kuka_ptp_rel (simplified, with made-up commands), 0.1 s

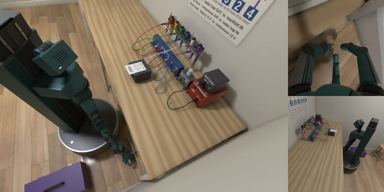R joints 43 10 51 43 -43 37, 420 -283 44, 33 -56 -76, -55 -77 33, 29, tips 0 -24 152, 20 12 152, -19 11 152. Torso joints 95. Base. Camera 441 -419 1432, 3 55 -84, 99 9 9

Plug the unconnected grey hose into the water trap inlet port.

PTP_REL {A1 -0.63, A2 0.97, A3 -2.61, A4 1.34, A5 1.68, A6 -1.20}
GRIP(27.9)
SET_index({index_x -1.2, index_y -1.1, index_z 0.0})
